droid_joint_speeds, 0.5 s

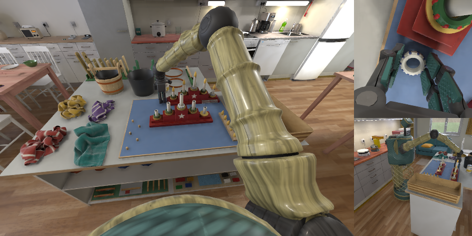R joints 121 11 19 72 -27 -54 -65, 922 -199 38, 0 0 -100, -99 13 0, 41. Torso joints 558. Base. Head -20 43. Camera 129 -29 592, 69 -25 -68, -34 -94 0

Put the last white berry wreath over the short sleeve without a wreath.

[0.26, 0.05, 0.00, 0.09, 0.03, -0.18, -0.03, 0.66, 0.000, 0.000, 0.000, 0.000, 0.00, 0.00]
